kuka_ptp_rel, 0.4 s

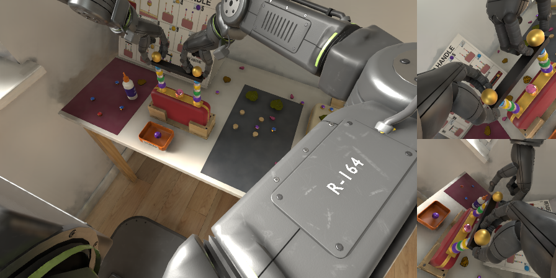R joints 96 31 -104 87 118 -50 -42, 532 -32 257, 1 -2 -100, 6 100 -2, 32, tips 13 17 104, 20 62 105, 6 62 105, -8 35 54, -18 33 49. L joints 111 36 -121 113 60 -51 76, 528 90 255, -2 0 -100, -97 26 2, 33, tips 12 -17 104, 20 -62 105, 5 -62 105, -9 -34 54, -18 -32 48. Torso joints 787. Base. Camera 149 -220 644, 47 17 -87, 41 -91 4

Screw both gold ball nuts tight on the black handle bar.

R: PTP_REL {A1 -2.20, A2 -4.21, A3 3.23, A4 -8.32, A5 3.90, A6 -11.90, A7 -17.03}
R: GRIP(32.6)
R: SET_ring({ring_x 0.0, ring_y -1.2, ring_z 1.1})
R: SET_little({little_x -0.3, little_y 0.0, little_z 1.1})
L: PTP_REL {A1 -1.07, A2 -4.26, A3 2.03, A4 -1.06, A5 1.62, A6 -11.66, A7 14.66}
L: GRIP(32.9)
L: SET_ring({ring_x 0.1, ring_y 0.1, ring_z 1.5})
L: SET_little({little_x -0.2, little_y -0.2, little_z 0.9})
